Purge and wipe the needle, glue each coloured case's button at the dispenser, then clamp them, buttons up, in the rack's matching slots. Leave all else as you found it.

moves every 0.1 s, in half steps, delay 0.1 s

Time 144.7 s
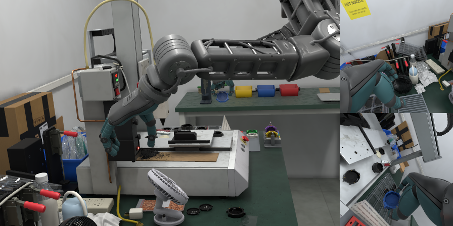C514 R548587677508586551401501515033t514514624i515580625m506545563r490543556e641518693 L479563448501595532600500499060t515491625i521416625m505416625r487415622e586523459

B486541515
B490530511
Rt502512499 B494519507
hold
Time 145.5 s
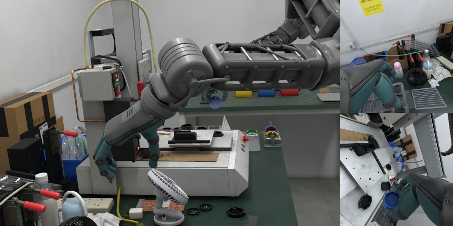C514 R541587658506585552401501511034t514514624i516580625m506545563r490543556e634518680 L481564426499595533600500503060t515491625i521416625m505416625r487415622e588523444

hold
hold
R488504472508502500500
R475508444518502498500
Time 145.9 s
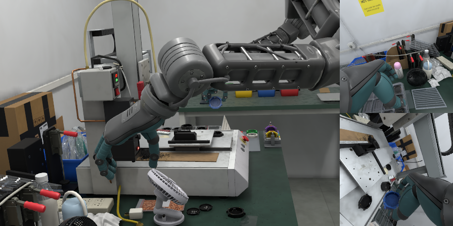C514 R541587657506585552401500511034t514514624i516580625m506545563r490543556e633520678 L481564426499595532600500503060t515491625i521416625m505416625r487415622e587523444

R463514414526502496500
R457514404532504496500t502513498i500489499
R455516396536504496500e403568401
R455516394536504496500e401554395
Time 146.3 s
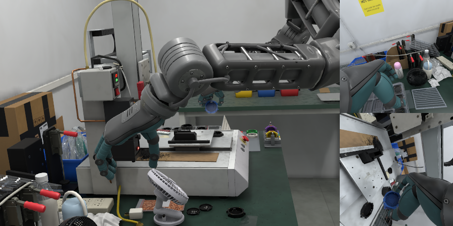C514 R533590640510574567401501513033t515514624i515580625m506545563r490543556e617535662 L481564426499595532600500503060t515491625i521416625m505416625r487415622e588523444

R455516396534504496500e405542389
R455516398534504496500e413532383
R455522410532504496500e423520385
R459526430528504496500e435508395
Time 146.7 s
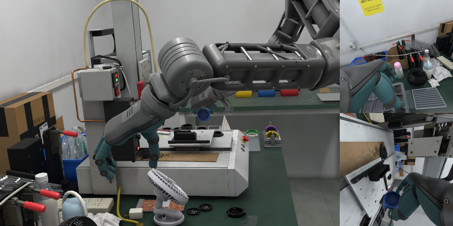C514 R524592620514555583401501516033t515515624i515581625m506545563r490543556e598542639 L481564426499595532600500503060t515491625i521416625m505416625r487415622e588523444

R470526462520502498500
R480522488510500498500
hold
R498504502500500500500
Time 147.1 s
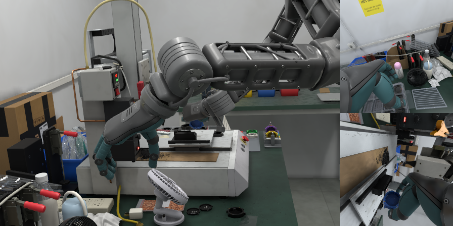C514 R518597614517544589402501518033t515515624i515581625m506545563r490543556e592541628 L481564426499595532600500503060t515491625i521416625m505416625r487415622e588523444

hold
hold
hold
hold
hold
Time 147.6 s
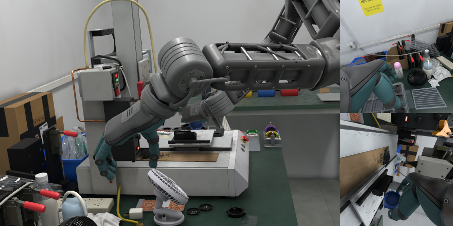C514 R518597614516544588402501518033t515515624i515581625m506545563r490543556e592541628 L481564426499595532600500503060t515491625i521416625m505416625r487415622e588523444

R500504500
R498508502502498500500
R498512500504498500500t500511499
R498510500
R500508498
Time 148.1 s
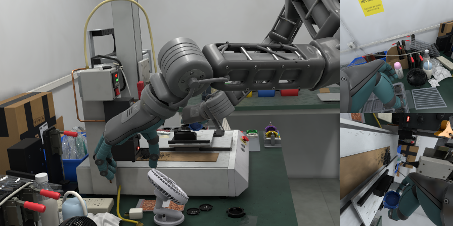C514 R518598614516542589401500517033t515515624i515581625m506545563r490543556e592542627 L481564426499595532600500503060t515491625i521416625m505416625r487415622e588523444

R498504496
R498502490
R494500490
R492500494
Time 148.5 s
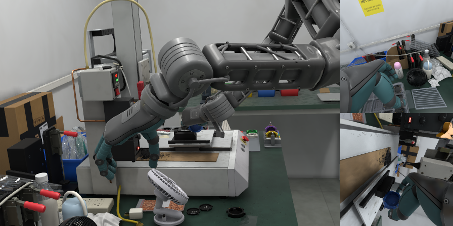C514 R517599613516542589401500517034t515514624i515581625m506545563r490543556e591542625 L481564426499595532600500503060t515491625i521416625m505416625r487415622e588523444

R490500500
R488500502
R488500502
R488500502
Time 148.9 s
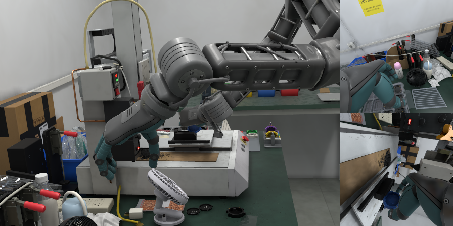C514 R515599613516542589401500517034t515514624i515581625m506545563r490543556e590541624 L481564426499595532600500503060t515491625i521416625m505416625r487415622e588523444

R488502502
R488502502
R488500504
R488500504
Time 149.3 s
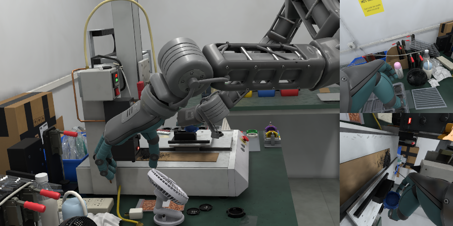C514 R513600613516542589401500517034t515514624i515581625m506545563r490543556e589540623 L481564426499595532600500503060t515491625i521416625m505416625r487415622e588523444

R488502504
R488502502
R488502502
R488504502
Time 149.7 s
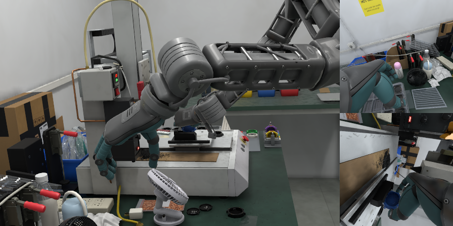C514 R510600614516542589401500517034t515514624i515581625m506545563r490543556e587540622 L481564426499595532600500503060t515491625i521416625m505416625r487415622e588523444

R490506504
R490504504
R490506504
R490506502
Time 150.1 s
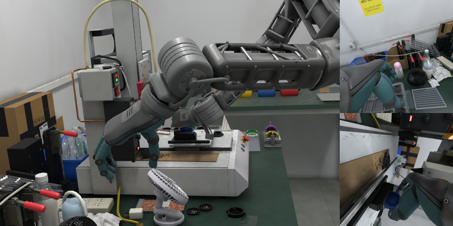C514 R508601615516542589401500517034t515514624i515581625m506545563r490543556e586539621 L481564426499595532600500503060t515491625i521416625m505416625r487415622e588523444

R492508502
R496510502
R498512500
R500512500
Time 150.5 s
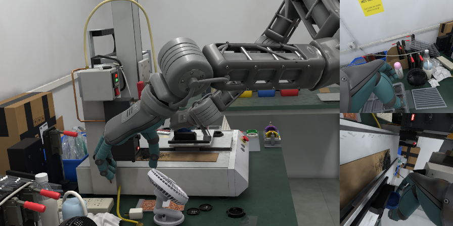C514 R507603615516542589402500517034t515514624i515580625m506545563r490543556e585539619 L481564426499595532600500503060t515491625i521416625m505416625r487415622e588523444

R500510500
R502506500
R500498500
R500498502
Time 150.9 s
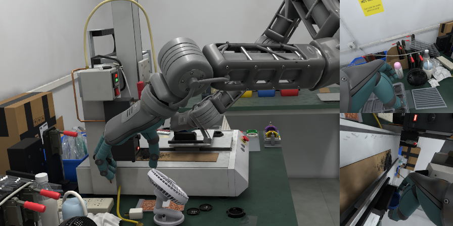C514 R507604615515542589401500517034t514514624i514580625m506545563r490543556e585539619 L481564426499595532600500503060t515491625i521416625m505416625r487415622e588523444

hold
hold
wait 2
Rt500509499i501492500
Rt500503500i500498500
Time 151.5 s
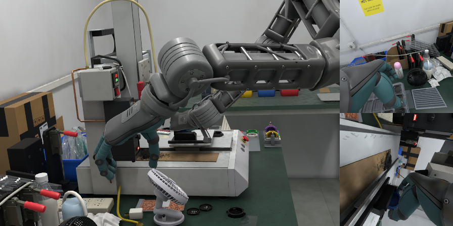C514 R507604615516542589401500517034t514514624i515580625m506545563r490543556e585539619 L481564426499595532600500503060t515491625i521416625m505416625r487415622e588523444

Rt500499500i500501500
Rt500496500i500503500
Rt500494500i500505500m500500501
Ri500506500m500499505r500498504
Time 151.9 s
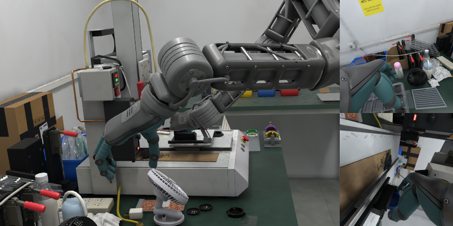C514 R507604615516542589401500517038t514511624i514582625m506545563r490543556e585539619 L481564426499595532600500503060t515491625i521416625m505416625r487415622e588523444

Rt501497500i501505500m500498507r500497506
Rm500498508r500497507
R500498500i501502500m500500506r500499506
R504492498m500500504
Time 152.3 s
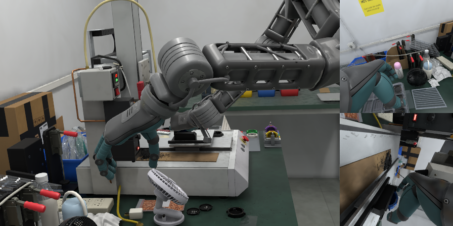C514 R507604615516542589401500517043t515507624i515587625m506543571r490540563e585539619 L481564426499595532600500503060t515491625i521416625m505416625r487415622e588523444

R512486494
R528478492t500501500i500499500r500500501
R544474492498500502500i500498500
R556478493494498506500
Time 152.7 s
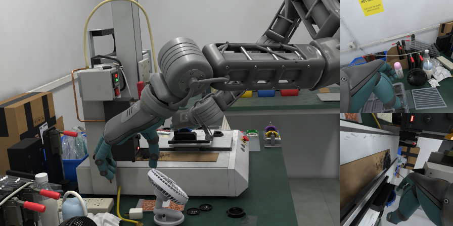C514 R511600614515543589401500517043t515507624i515588625m506543574r490540566e589541624 L481564426499595532600500503060t515491625i521416625m505416625r487415622e588523444

R562486499488496510500
R566496507480496514500
R566502513472496518500
R566506515470494520500
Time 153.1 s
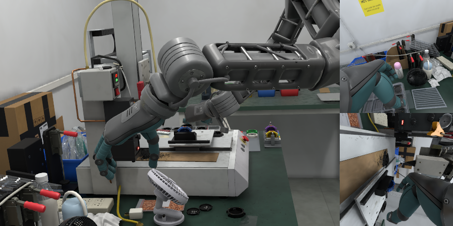C514 R523598614509553584401494515042t515508624i515586625m506543574r490540566e602544636 L481564426499595533600500503060t515491625i521416625m505416625r487415622e587523444

R566508515470494522500e573496571
R566510517470494522500
R568512519468494522500
R570518521468494520500
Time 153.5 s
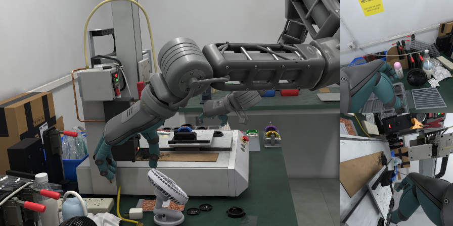C514 R536601616495571571403481513042t515508624i515586625m506543574r490540566e618542650 L481564426499595533600500503060t515491625i521416625m505416625r487415622e587523444

R574522521470494520500
R576528523472494520500
R582534527472494520500e569462553
R588542531472494520500e565458549
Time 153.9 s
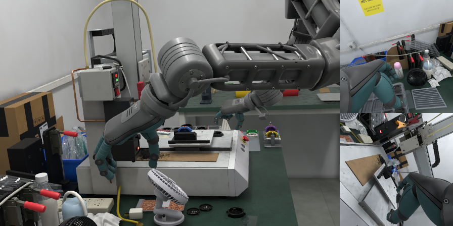C514 R551606620481582554406469514042t515508624i515586625m506543574r490540566e633536661 L481564426499595533600500503060t515491625i521416625m505416625r487415622e587523444

R592548535472494520500e562458541
R596554535472494518500e558462533
R590556535472494518500e546468526
R578556535472494518500e534476516
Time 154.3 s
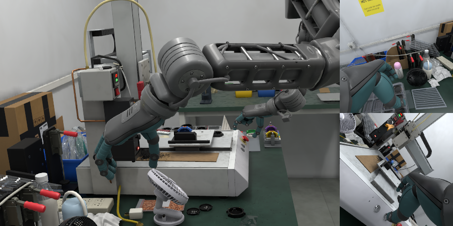C514 R570616626467587536410459516042t515508624i515586625m506543574r490540566e645528669 L481564426499595533600500503060t515491625i521416625m505416625r487415622e588523444

R560558533472494518500e520488506
R524558532472496520500e500504494
R496558526474496518500e484516486
R482546518480496514500
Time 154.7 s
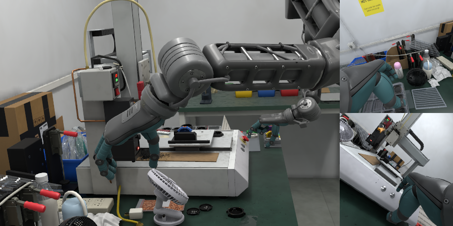C514 R579628632454587518416451522042t515508624i515586625m506543574r490540566e646528668 L481564426499595532600500503060t515491625i521416625m505416625r487415622e588523444

R486530512486498508500
R492514506492498504500
hold
R500500500500500500500
